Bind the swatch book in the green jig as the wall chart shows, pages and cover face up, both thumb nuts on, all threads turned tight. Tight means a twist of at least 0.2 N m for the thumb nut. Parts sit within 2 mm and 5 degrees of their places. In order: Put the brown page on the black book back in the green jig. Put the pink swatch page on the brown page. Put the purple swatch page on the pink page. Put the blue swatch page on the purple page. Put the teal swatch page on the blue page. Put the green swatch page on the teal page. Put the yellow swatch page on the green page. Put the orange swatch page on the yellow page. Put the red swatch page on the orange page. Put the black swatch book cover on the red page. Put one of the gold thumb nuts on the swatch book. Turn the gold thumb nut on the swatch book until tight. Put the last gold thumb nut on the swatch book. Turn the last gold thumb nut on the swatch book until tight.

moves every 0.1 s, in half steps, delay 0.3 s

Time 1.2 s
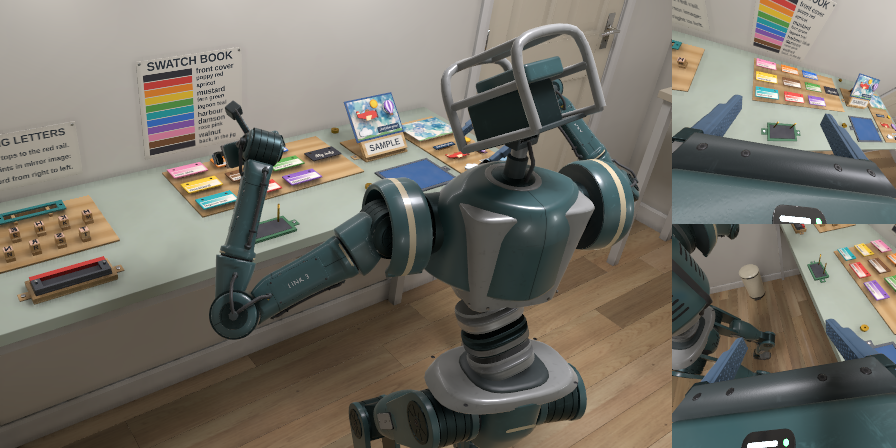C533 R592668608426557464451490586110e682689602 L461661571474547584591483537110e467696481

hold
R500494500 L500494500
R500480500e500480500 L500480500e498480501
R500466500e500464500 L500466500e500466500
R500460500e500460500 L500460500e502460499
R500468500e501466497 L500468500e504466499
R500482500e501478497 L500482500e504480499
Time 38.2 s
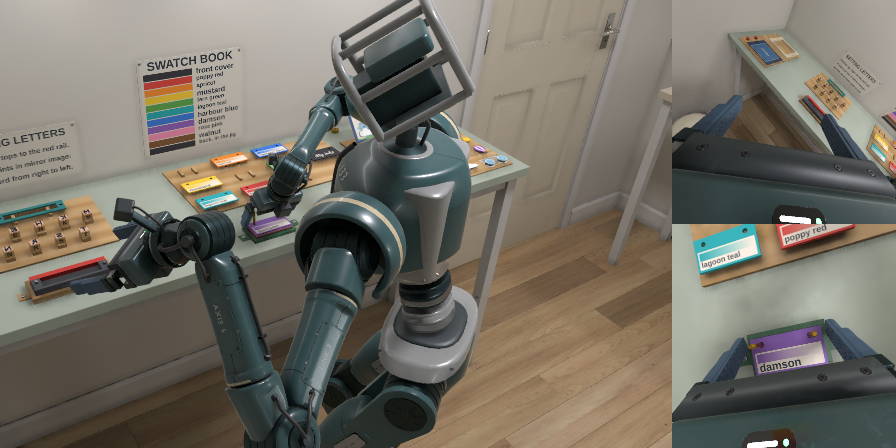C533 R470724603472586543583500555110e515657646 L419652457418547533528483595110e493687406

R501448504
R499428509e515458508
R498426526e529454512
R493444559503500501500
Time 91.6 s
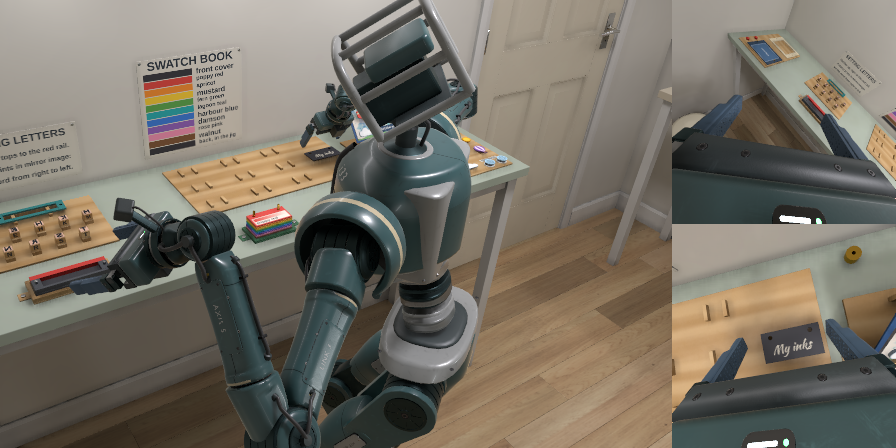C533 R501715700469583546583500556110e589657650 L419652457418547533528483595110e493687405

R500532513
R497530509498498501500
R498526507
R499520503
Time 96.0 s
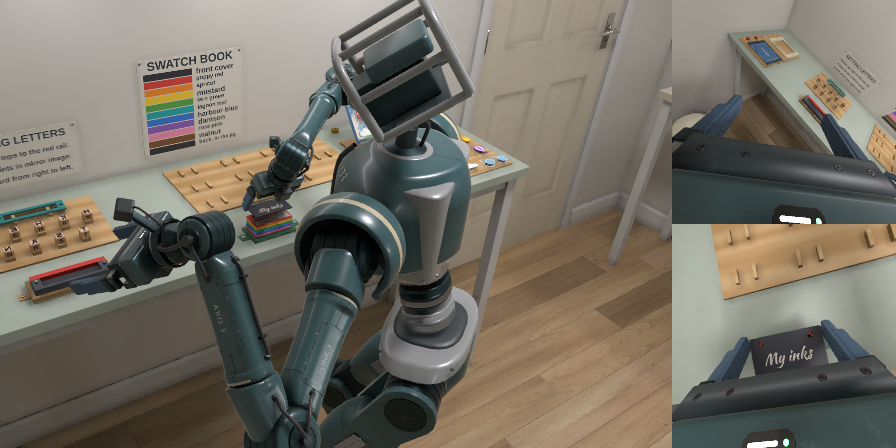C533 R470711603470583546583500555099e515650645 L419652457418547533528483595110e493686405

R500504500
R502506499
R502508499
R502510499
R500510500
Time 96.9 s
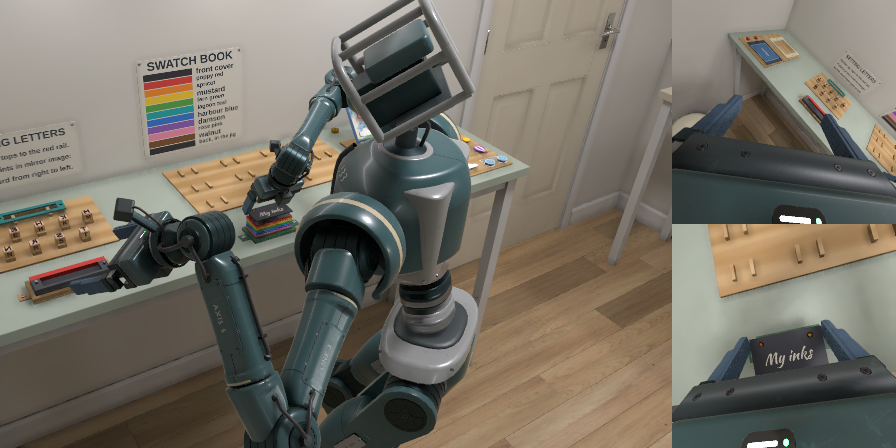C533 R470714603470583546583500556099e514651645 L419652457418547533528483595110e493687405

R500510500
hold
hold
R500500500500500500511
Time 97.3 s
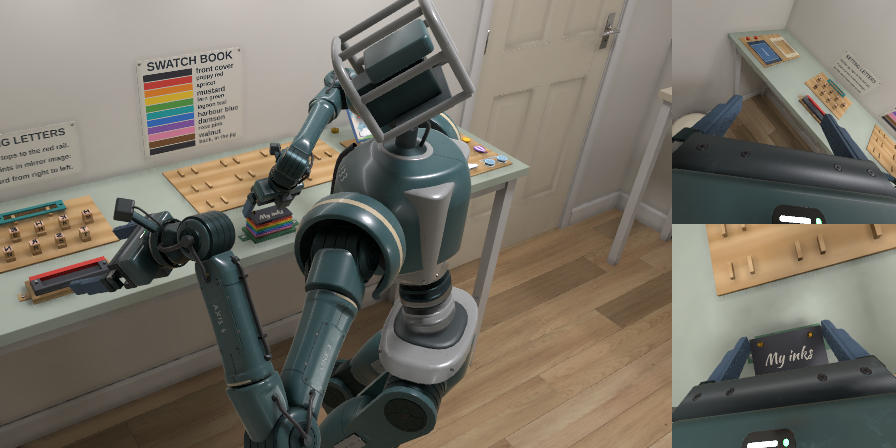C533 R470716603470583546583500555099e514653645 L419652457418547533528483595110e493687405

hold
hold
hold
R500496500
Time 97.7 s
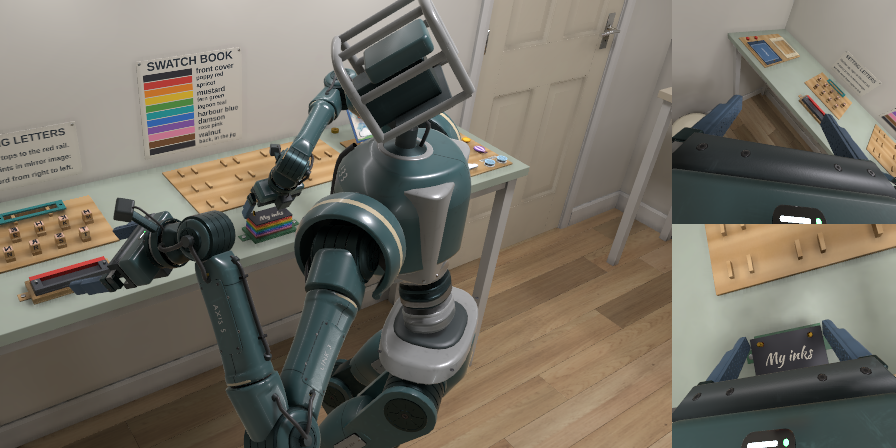C533 R470717603469583546583500555101e514653645 L419652457418547533528483595110e493687405

R501478502
R501458508500502500460
R505448530502506499460
R512450557504510501460e550468524
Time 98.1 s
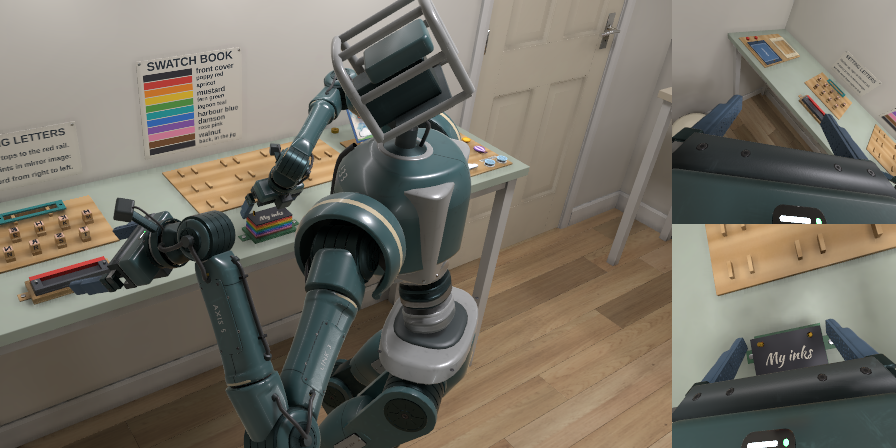C533 R470716603469583546583500555110e514653645 L419652457418547533528483595110e493687405

R518470583506516500460e567480533
R522492602506522500460e577498532
R525504612509528501460e579508530
R527504611511530501468e567508521
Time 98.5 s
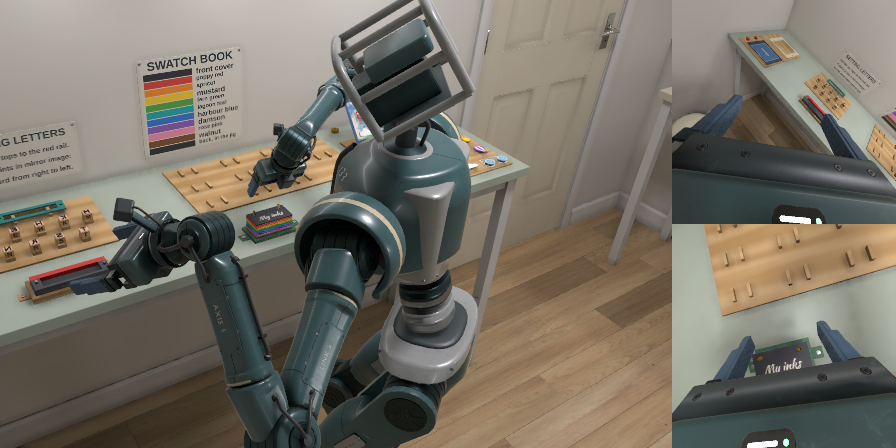C533 R472705612472582549586499551083e521647649 L419652457418547533528483595110e493686405

R525502607513532500500
R525504605513534500500
R524504603513534500500
R526502601513534500500
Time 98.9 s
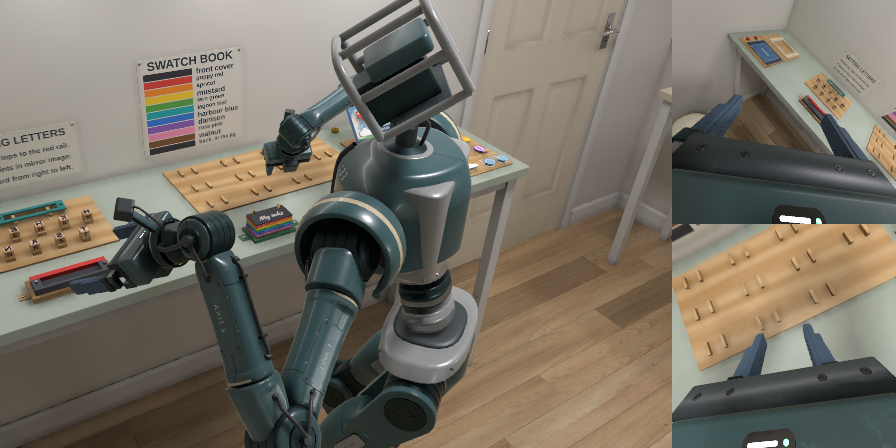C533 R478705636483579559595497531047e538648655 L419651457418547533528483595110e493686405

R525502599513534500500
R524504597513534500500e515500502
R525504599513534500500
R526500601513532502500
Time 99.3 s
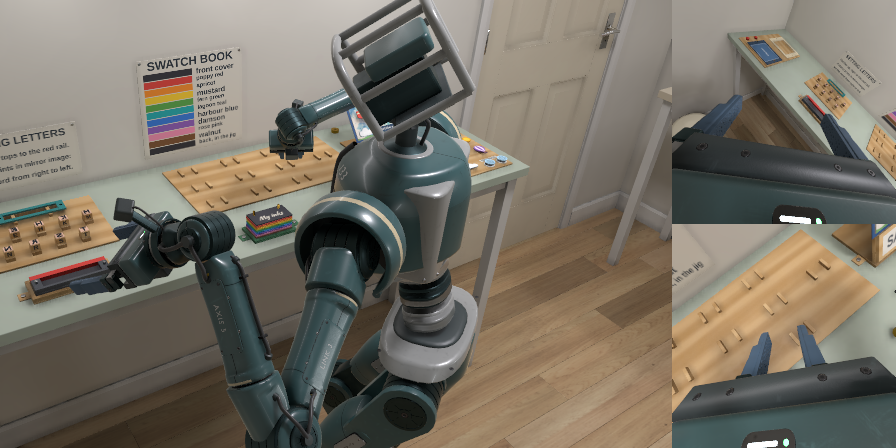C533 R484706659500573568600495504037e547650657 L419652457418547533528483595110e494686405

R526502603513532502500
R526504603511530501500
R525506605511528501500
R527510605509524501500e491502499
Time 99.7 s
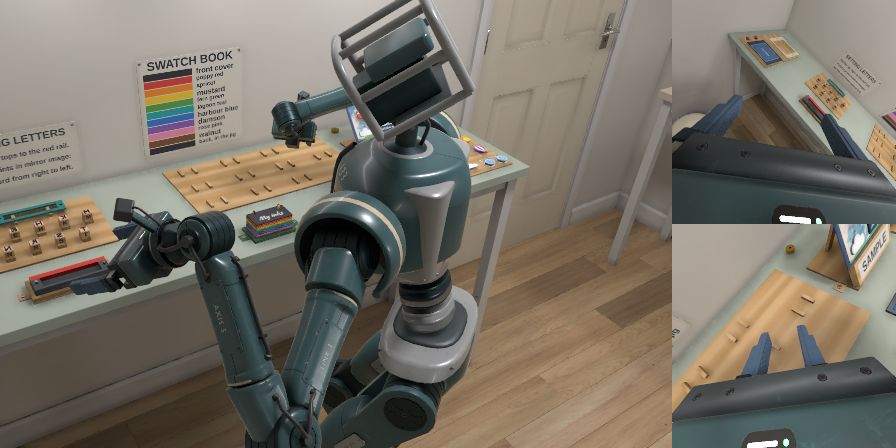C533 R490707682519566573598497478037e550651657 L419652457418547533528483595110e493686405

R528514602506518500500e489502499
R531520599504512501500e489506499
R533530597
R533534590502500499500
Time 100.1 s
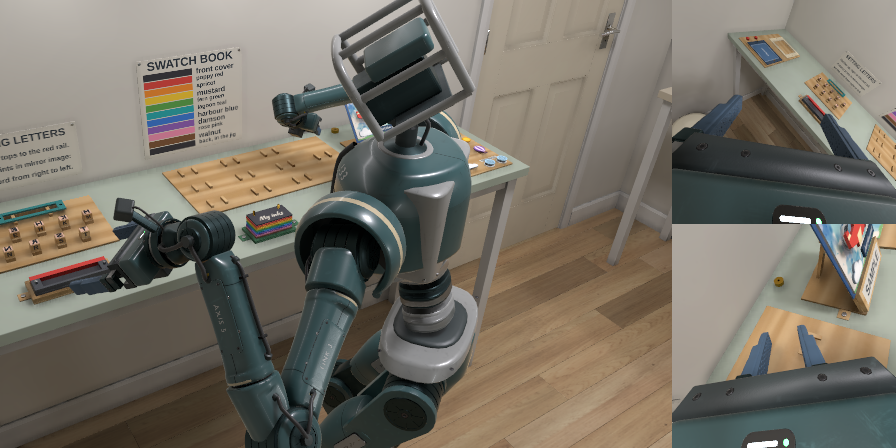C533 R496709705534561571591499458037e549652657 L419652457418547533528483595110e493686405

R532534580
R527532565
R519526548
R512520532
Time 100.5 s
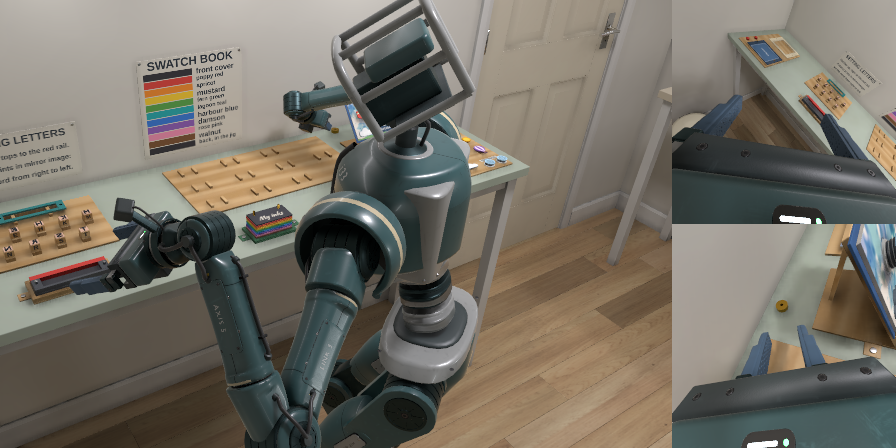C533 R504715726537560571589499454037e548655657 L419652457418547533528483595110e493687405

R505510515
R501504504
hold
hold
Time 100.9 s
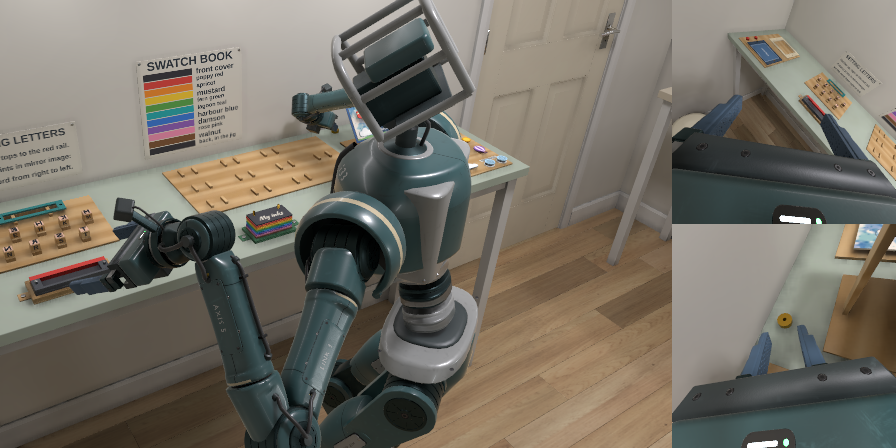C533 R509720736537560571589500454037e545658656 L419652457418547533528483595110e493686405

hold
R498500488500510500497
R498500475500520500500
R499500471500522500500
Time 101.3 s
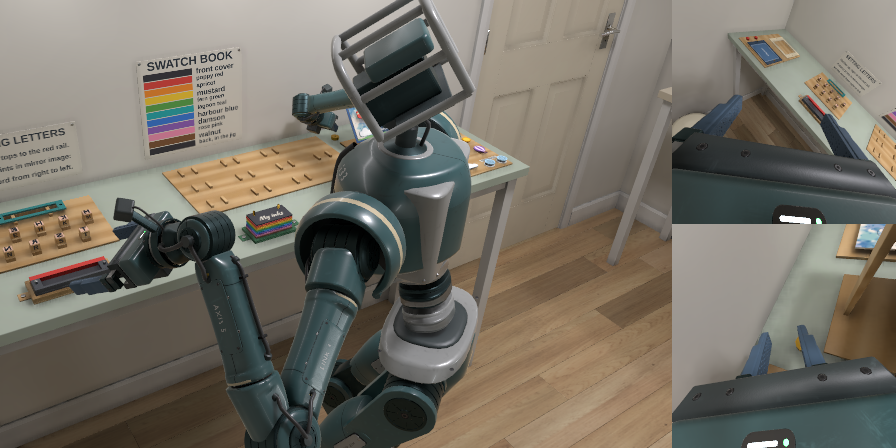C533 R509720736537560571589500455037e545658656 L419652457418547533528483595110e493686405

R504500472500522500500
R507500475500518500500
R506500479500510500500
R505500488500504500500
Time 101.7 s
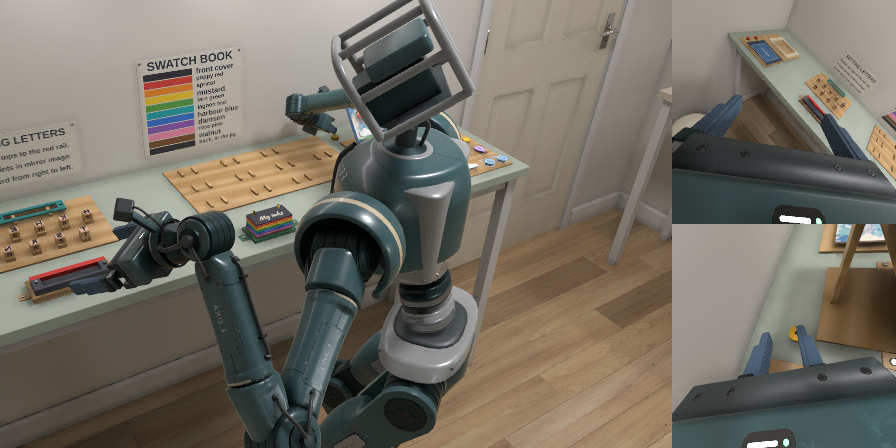C533 R509720731546560566582500443034e542659656 L419652457418547533528483595110e493686405

R503500497500502500500
R500500500
hold
R501502502
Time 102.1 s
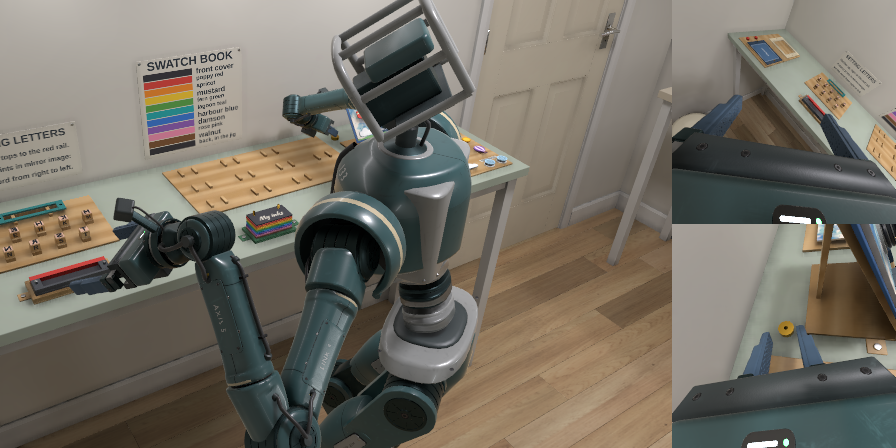C533 R510720728550560562578500437034e541659656 L419652457418547533528483595110e493686405

R507508510
R514516517498500501500
R517520520
R516520518
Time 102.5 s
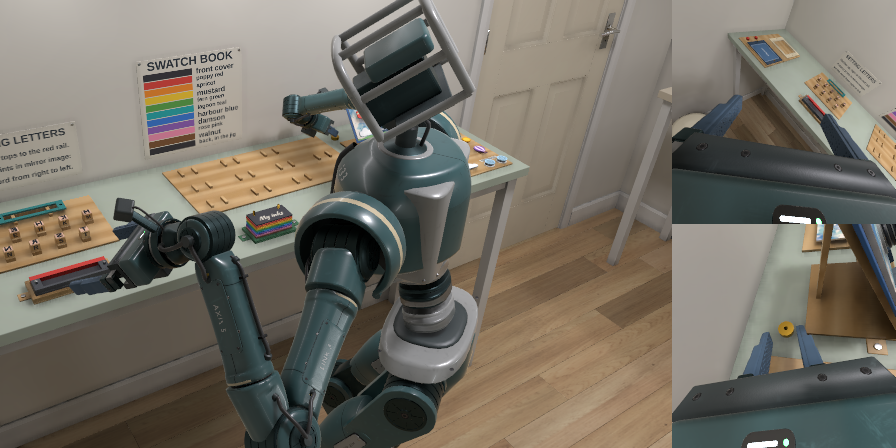C533 R510721728550560562578500437034e541659656 L419652457418547533528483595110e493686405

R511518515
R507514510
hold
hold
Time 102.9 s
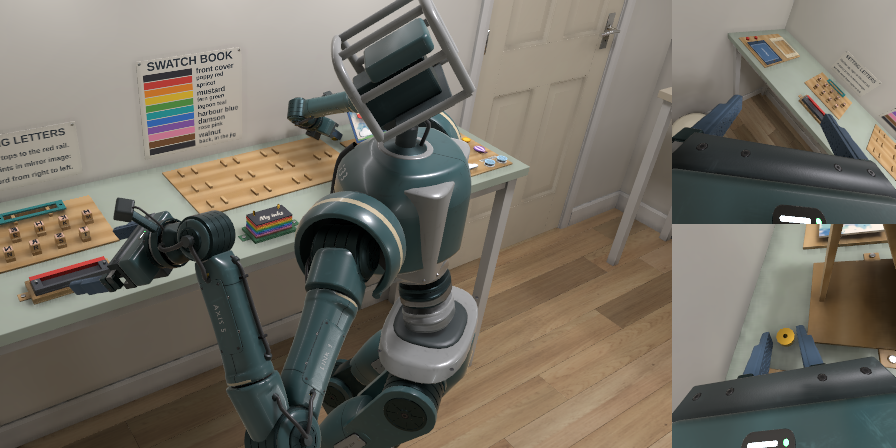C533 R514725732550561562578500437034e540661655 L419652457418547533528483595110e493686405

R500500500500500500478
hold
hold
R498500501
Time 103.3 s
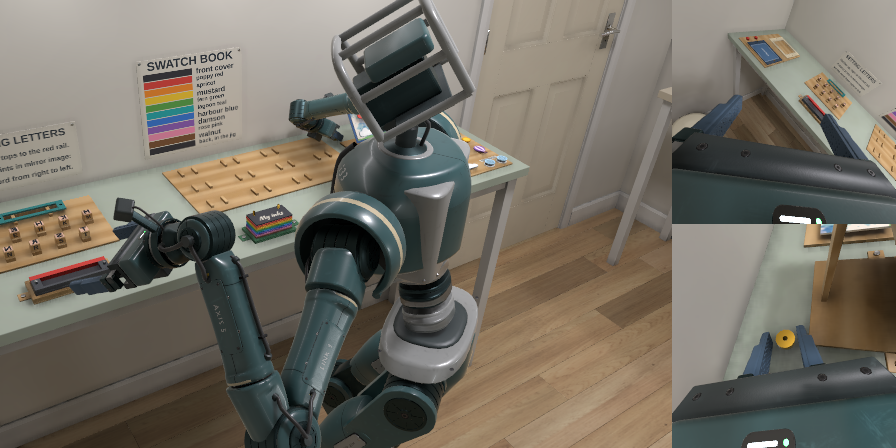C533 R514726733550561562578500437034e540663655 L419652457418547533528483595110e493686405

hold
hold
hold
R493488492
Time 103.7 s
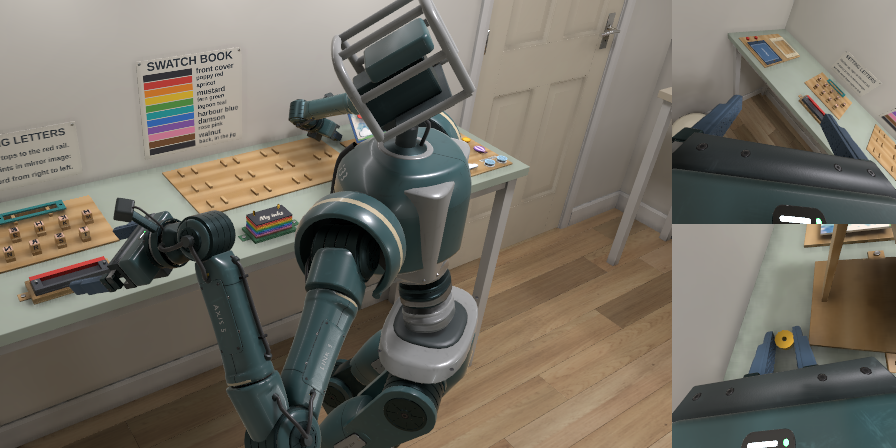C533 R514726733550560562578500437025e540663655 L419652457418547533528483595110e493686405

R486476483
R476468470
R467466456
R455462443500496500500
R448460435500490500500e503472501 Le502500499
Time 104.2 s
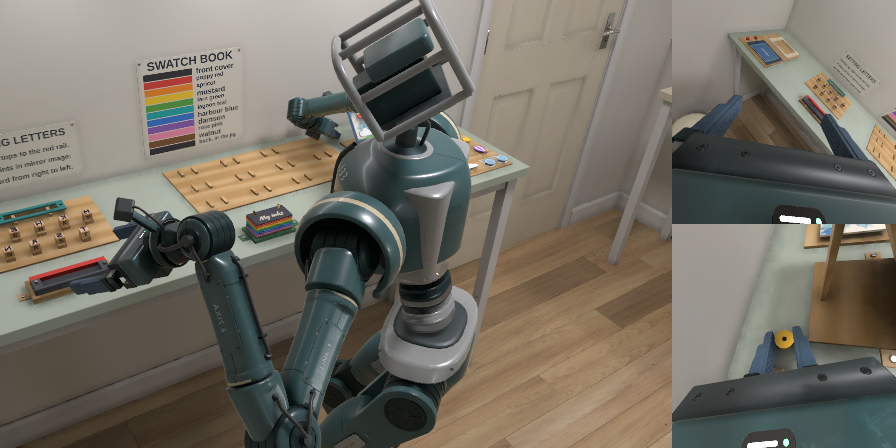C533 R513724731550561562578500437025e540661655 L419652457418547533528483595110e493686405

R446464429500480500500
R446470429500472500500
R452480433500468500500
R457486438500466500500
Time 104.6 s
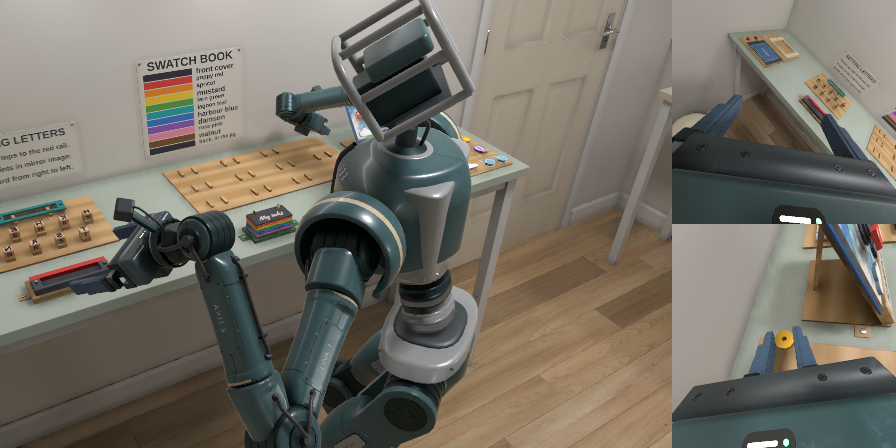C533 R503715719547561564580500440025e541656656 L419652457418547533528483595110e493686405

R460490441500466500500
R461492443498466501500
R464496446498466501500
R467496448500466500500e511494501
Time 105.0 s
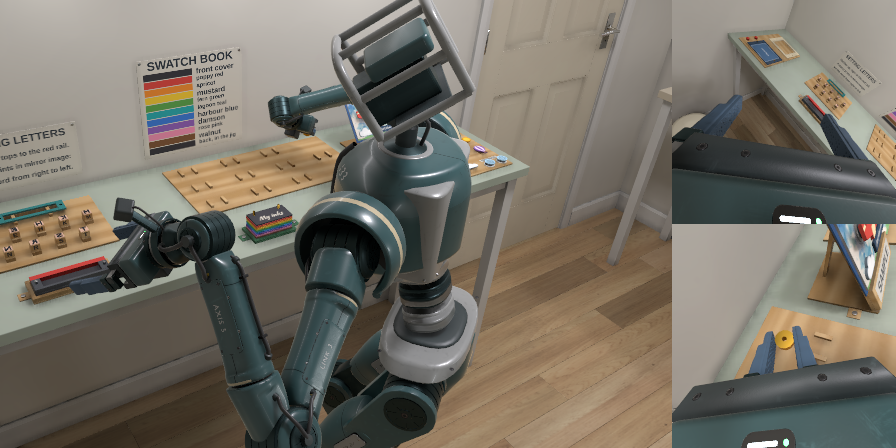C533 R492710704531560574592500461025e546653657 L419652457418547533528483595110e493686405

R467496448500466500500e511492501
R467496450500466500500e511492501
R467496450500464500500
R469496449500466500500
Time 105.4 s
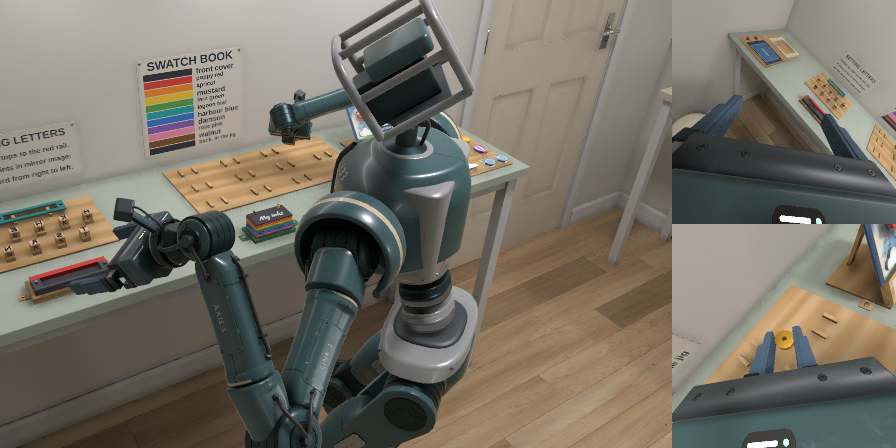C533 R485709693513561578599500484025e549652657 L419652457418547533528483595110e494686405

R469496449500466500500
R469498449499466498500
R470498451500466500500
R469496449498464501500
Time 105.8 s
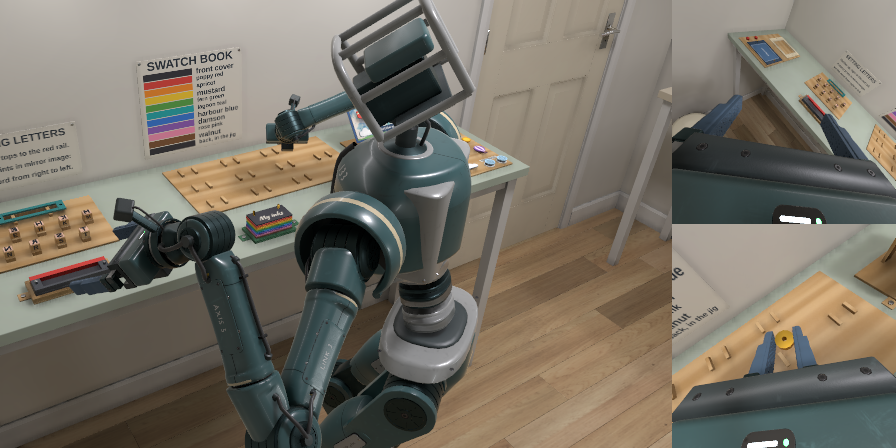C533 R476708680489560579599500514025e551651657 L419652457418547533528483595110e493686405

R469496447498464501500
R469496447500466500500
R469496447500466500500e497496499
R468496445500466500500e496492499
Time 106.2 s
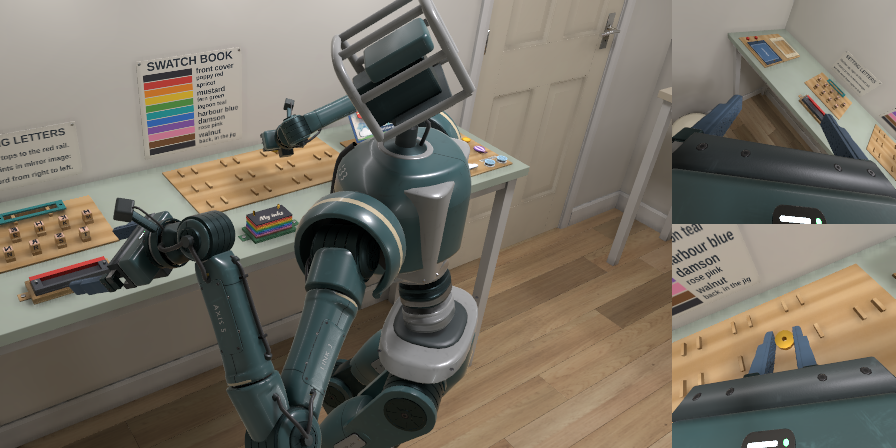C533 R469707669468561573592500540025e553651657 L419652457418547533528483595110e493686405

R469496443500466500500e496496499
R469496441500464500500e496496499
R468496439498464501500
R467494437498466501500
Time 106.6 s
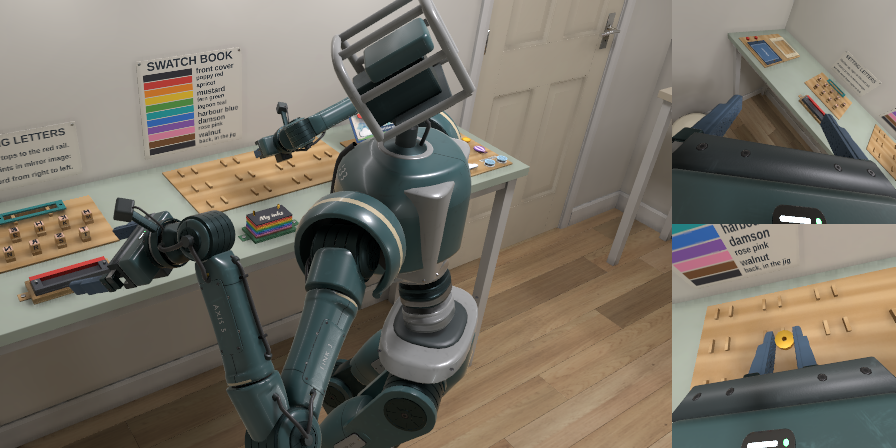C533 R463706658452560564580500560025e552651657 L419652457418547533528483595110e493686405

R466496433500466500500
R464496427500464500500
R461494422500464500500e465488494
R460494418500468500500e451486490
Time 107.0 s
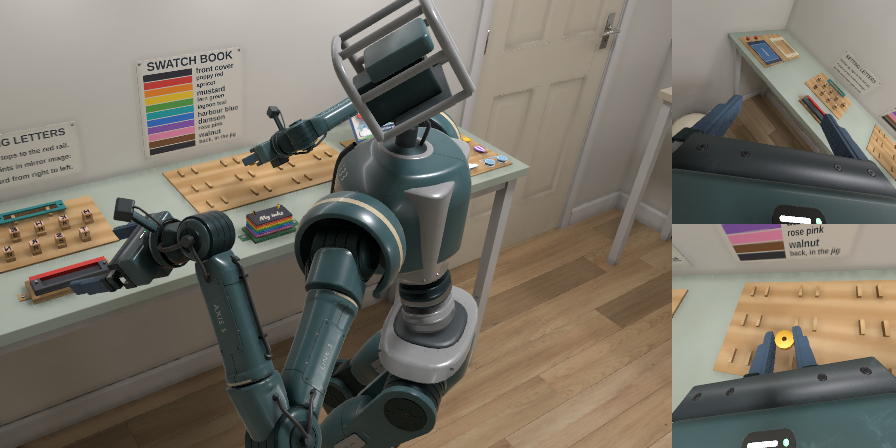C533 R455705643435560547559500581025e551650657 L419652457418547533528483595110e493686405

R463494424500476500500e446490488
R468494432498484501500e450492488
R475494447498492501500
R482496462
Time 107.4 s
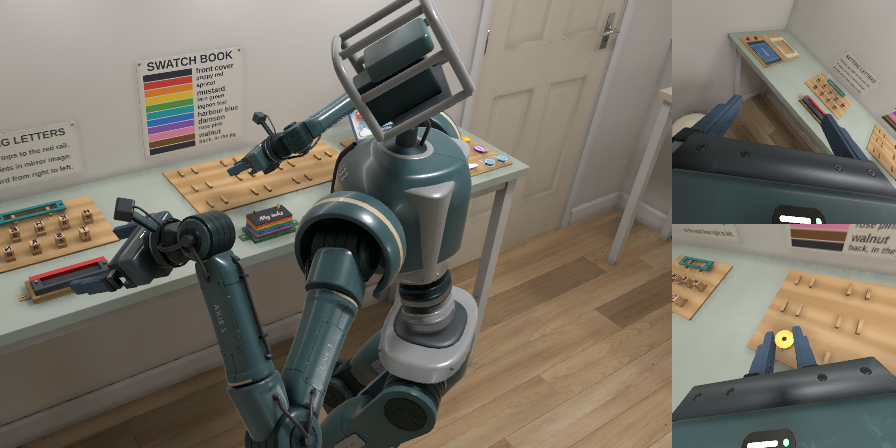C533 R446704626426560529536499593025e542648656 L419652457418547533528483595110e493686405

R490498480
hold
hold
hold
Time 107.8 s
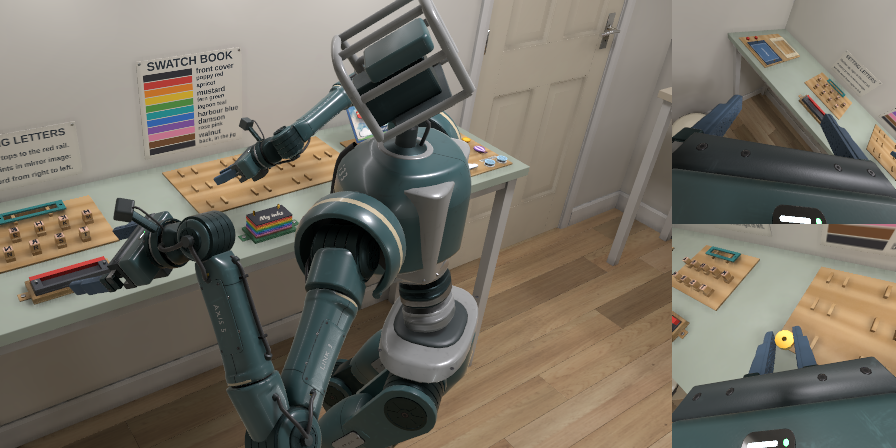C533 R441703615424560523528500596025e532647653 L419652457418547533528483595110e493686405

hold
B496500500
B485502501
B470504501
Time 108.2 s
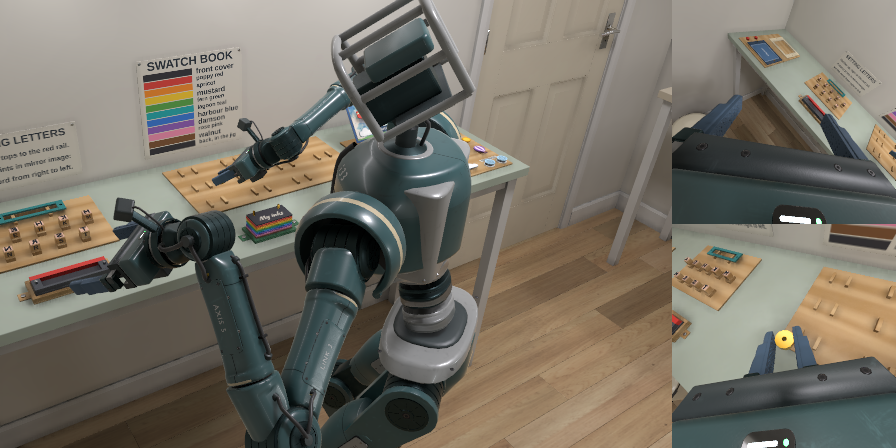C533 R440703613424560523528500596025e531647653 L419652457418547533528483595110e493686405

B457505501
B449506502
B446506502
B450506502
